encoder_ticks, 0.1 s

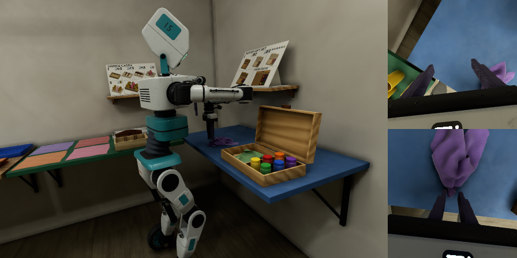R joints 84 20 -97 116 -98 85 -75, 332 -31 859, 0 -1 -100, -15 -99 1, 30. L joints 116 46 -113 106 -74 82 -88, 446 219 977, 0 0 -100, 60 -80 0, 100. Torso joints 356. Base. Camera -398 -1081 1234, 49 84 -23, 85 -51 -8
3008,2275,949,3363,931,3016,1197,30,3369,2570,759,3249,1210,2977,1043,100,356,0,0,2048

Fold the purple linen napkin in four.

3014,2293,957,3378,938,3022,1231,33,3362,2551,757,3241,1209,2970,1085,98,356,0,0,2048
